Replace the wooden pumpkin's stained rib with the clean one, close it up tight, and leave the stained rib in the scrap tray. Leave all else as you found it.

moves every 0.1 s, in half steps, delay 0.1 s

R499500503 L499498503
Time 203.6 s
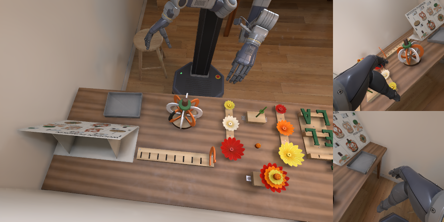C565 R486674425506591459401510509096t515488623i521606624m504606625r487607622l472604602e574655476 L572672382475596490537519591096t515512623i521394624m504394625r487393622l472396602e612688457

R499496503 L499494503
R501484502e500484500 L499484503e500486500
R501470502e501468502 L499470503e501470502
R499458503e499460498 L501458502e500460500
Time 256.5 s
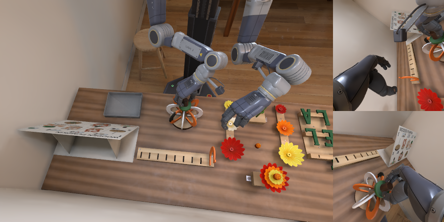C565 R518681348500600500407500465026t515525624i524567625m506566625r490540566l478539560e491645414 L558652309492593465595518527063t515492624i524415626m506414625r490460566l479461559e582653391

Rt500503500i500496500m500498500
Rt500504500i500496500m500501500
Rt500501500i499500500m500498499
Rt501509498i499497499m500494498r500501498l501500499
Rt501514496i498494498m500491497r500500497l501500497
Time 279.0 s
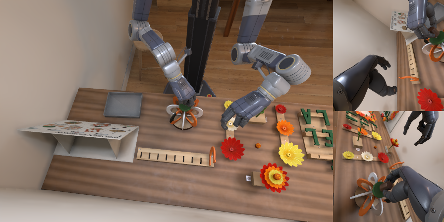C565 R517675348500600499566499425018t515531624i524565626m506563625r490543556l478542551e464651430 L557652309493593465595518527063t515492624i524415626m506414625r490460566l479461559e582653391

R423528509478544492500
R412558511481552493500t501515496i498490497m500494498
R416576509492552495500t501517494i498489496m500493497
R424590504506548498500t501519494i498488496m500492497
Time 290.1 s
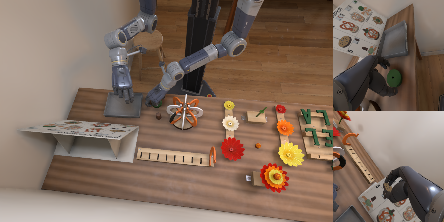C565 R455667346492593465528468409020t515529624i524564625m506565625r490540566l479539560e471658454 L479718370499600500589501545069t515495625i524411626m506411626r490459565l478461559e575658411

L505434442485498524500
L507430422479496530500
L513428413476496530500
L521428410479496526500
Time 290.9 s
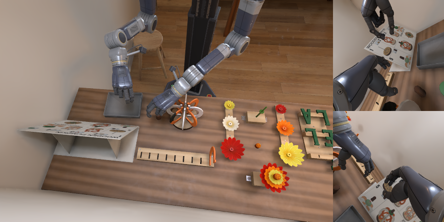C565 R455667346492593465528468409020t515529624i524564625m506565625r490540566l479539560e471658454 L487686335472592474581538544069t515495625i524411626m506411626r490460566l478461560e578659410

R540498496503492501500 L559442414495494496500
R567496490506488501500 L567446419495494496500
R591494486507482503500 L576452422494494494500
R607492486507478500500 L582458428494494494500
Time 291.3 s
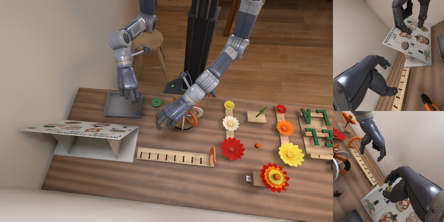C565 R463667345493594467534471410020t515529624i524564625m506565625r490540566l479539560e471658452 L499675318475592469581537546069t515495625i524411626m506411626r490460566l478461560e577657404

R613494484507476500500 L586464435494494494500
R615494483514476503500 L577474450497494495500
R614494481524478504500 L561482465497496495500
R602502482529480505500 L539490480498498497500
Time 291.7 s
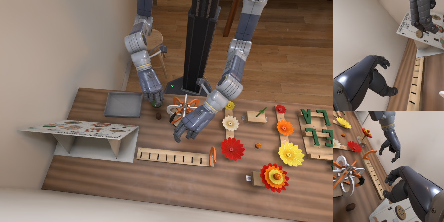C565 R488666341497596473549478416020t515529624i524564625m506565625r490540566l479539560e466656444 L517668303480592465580536548069t515495625i524411626m506411626r490460566l478461560e579656398

R581520486530484509500
R552536492523490506500
R523544499511496502500e499492484 L499498503
R502534503
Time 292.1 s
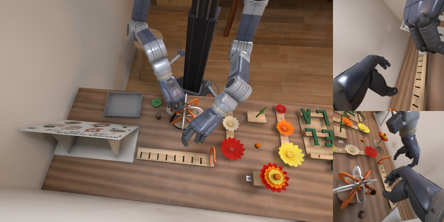C565 R506670338493600494560499420020t515529624i524564625m506565625r490540566l479539560e462649426 L522667300482592464580535549069t515495625i524411626m506411626r490460566l478461560e579655397

R498514504
hold
R498500501
hold
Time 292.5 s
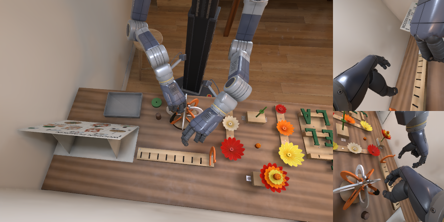C565 R506675339493600495560500420020t515529624i524564625m506565625r490540566l479539560e462650427 L522667300482592464580535549069t515495625i524411626m506411626r490460566l478461560e579655397

R501510502
R502528503
R502540503
R501544502
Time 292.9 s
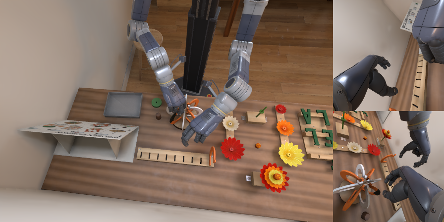C565 R506678339493600495560500420020t515529624i524564625m506565625r490540566l479539560e463650428 L522667300482592464580535549069t515495625i524411626m506411626r490460566l478461560e579655397

R499544503
R499542503
R499540503
R501536502
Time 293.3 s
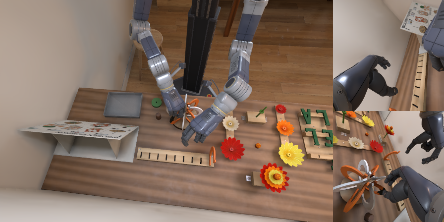C565 R506688339493600495560500420020t515529624i524564625m506565625r490540566l479539560e464652431 L522667300482592464580535549069t515495625i524411626m506411626r490460566l478461560e579655397

R501526502
R499512503
R499502503
hold
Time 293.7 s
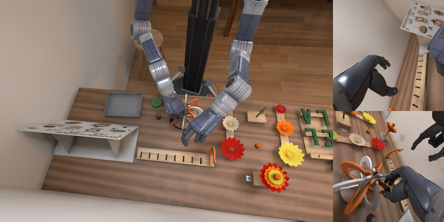C565 R506694339493600495560500420020t515529624i524564625m506565625r490540566l479539560e465653433 L522667300482592464580535549069t515495625i524411626m506411626r490460566l478461560e579655397

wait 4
R501496502
hold
hold
R499500503
Rt500505500i500496500m500497500
Rt500506500i500495500m500496500
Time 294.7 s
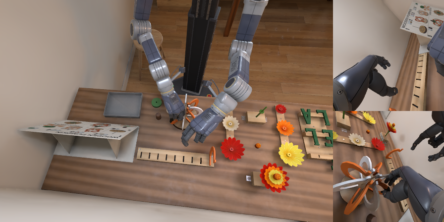C565 R506694338493600495560500420020t515529624i524564625m506565625r490540566l479539560e465653432 L522667300482592464580535549069t515495625i524411626m506411626r490460566l478461560e579655397

Rt500506500i500495500m500496500
Rt500505500i500495500m500496500
Rt500505500i500495500m500496500
Rt500505500i500495500m500496500
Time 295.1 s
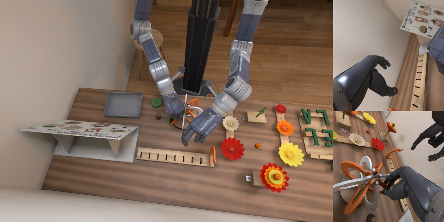C565 R506694338493600495560500420006t515537625i524557626m506559625r490540566l479539560e465653432 L522667300482592464580535549069t515495625i524411626m506411626r490460566l478461560e579655397

Rt500505500i499494500m500495500
Rt500500499i499500499m500495500
Rt501506498i499497498m500499499
Rt502515495i499494498m500497498r500500498l500500498
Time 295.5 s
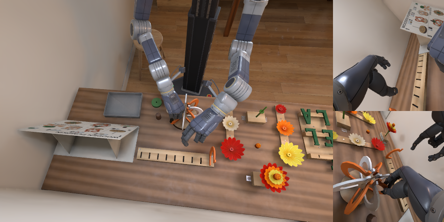C565 R506694339493600495560500420003t515537625i524555626m506555626r490540566l479539560e465653432 L522667300482592464580535549069t515495625i524411626m506411626r490460566l478461560e579655397

Rt502522492i498490497m499494496r500500497l501500497
Rt502522491i497489496m499491495r500500497
R500496504i497488495r500500497l501501497
R499484503t502521492r500500497
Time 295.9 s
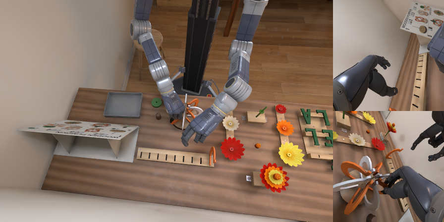C565 R506694339493600495560500420001t515540624i524555626m506556625r490540563l479539556e465653433 L522667300482592464580535549069t515495625i524411626m506411626r490460566l478461560e579655397

R498470501r500500497l500500498
R495454496m500492496r500500497l500500498
R490442495
R488424493i498489496r500501497l500501498
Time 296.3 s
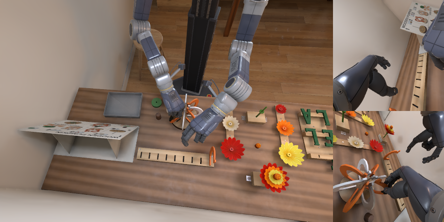C565 R505686338493600495560500420001t514540625i524555626m506556625r490540559l479540554e464652431 L522667300482592464580535549069t515495625i524411626m506411626r490460566l478461560e579655397

R488410493
R493394497e475470454
R493390504500504500500i497490496m499491496r499501499l500501499e474468455
R469420518494522506500
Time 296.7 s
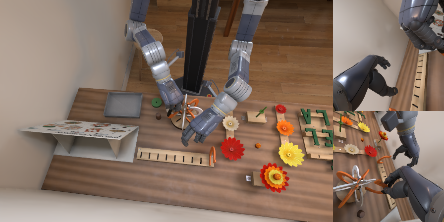C565 R503665337493600494560500420001t514540625i525554626m507556625r490541557l479541552e461647424 L522667300482592464580535549069t515495625i524411626m506411626r490460566l478461560e579655397

R442460532490540511500
R427498542487554513500m499490495r500502499
R419522545484560515500
R418532546481560515500
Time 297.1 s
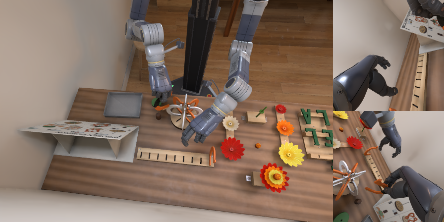C565 R490659343483598490531496405001t514540625i524555626m506556625r490542556l478541551e460650428 L522667300482592464580535549069t515495625i524411626m506411626r490460566l478461560e579656397

R418534546475560513500
R418536546474558515500
R419536548474558515500
R419536548473558513500
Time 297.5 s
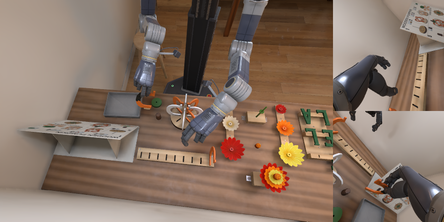C565 R471666352468593483488479403001t514540625i524555626m506556625r490543556l478541551e472659451 L522667300482592464580535549069t515495625i524411626m506411626r490460566l478461560e579655397

R418536546473558513500
R418538546471556514500
R418538546468556513500
R419536545464552511500
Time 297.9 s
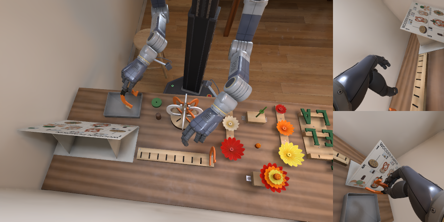C565 R452673362453586481451456424001t514540625i524554626m506556625r490543556l478541551e489659468 L522667300482592464580535549069t515495625i524411626m506411626r490460566l478461560e579655397

R423538543463550509500
R436548537468542509500
R449554528474532507500
R469554518483518504500
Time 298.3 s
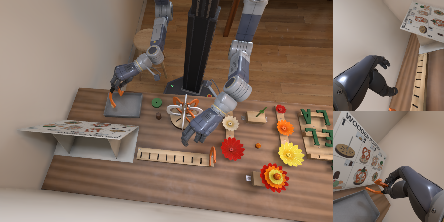C565 R435683369440577479434438458001t514540625i524554626m506556625r490543556l478541551e494658471 L522667300482592464580535549069t515495625i524411626m506411626r490460566l478461560e579655397

R488548510494508502500
R499528506
hold
Rt504521492
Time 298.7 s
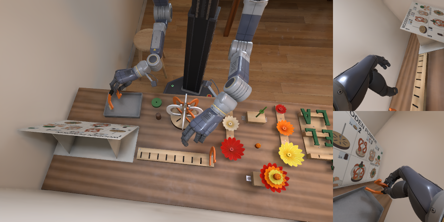C565 R432691371438576479433435465001t514540625i524554626m506556625r490543556l478541551e492658470 L522667300482592464580535549069t515495625i524411626m506411626r490460566l478461560e579655397

hold
R501502502t504519493m499491496
R500516500t503516494i498492497m499493497
R500530500t503514495
R501538502t502513495i498493497m500494497
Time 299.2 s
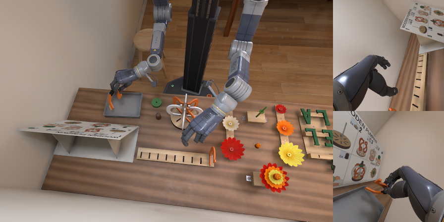C565 R432692371438576479433435465001t515540625i524555626m506556625r490543556l478541551e492658469 L522667300482592464580535549069t515495625i524411626m506411626r490460566l478461560e579655397

R502540503t502512496
R510536508t502512496i498494498
R516530511t502511496m500495497
R522528512499500498500m500495498
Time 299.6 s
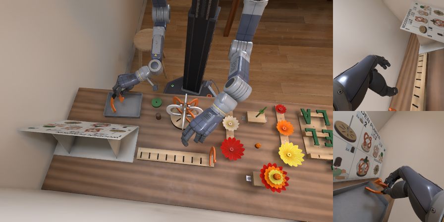C565 R433701371438576479433435465001t515539625i524555626m506556625r490543556l478541551e490658468 L522667300482592464580535549069t515495625i524411626m506411626r490460566l478461560e579655397

R523528514i499494498m500496498
R522528512t502511497
R519530511
R516530511i499495498m500497499
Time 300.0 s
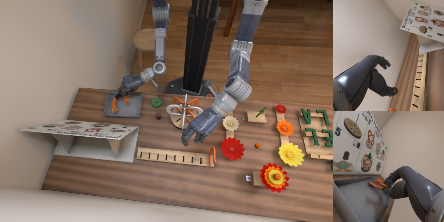C565 R438708374439576478432435465002t515538625i524555626m506555624r490543556l478541551e490658469 L522667300482592464580535549069t515495625i524411626m506411626r490460566l478461560e579655397

R514526507t501512496m500498499
R508514505m500498500
hold
hold
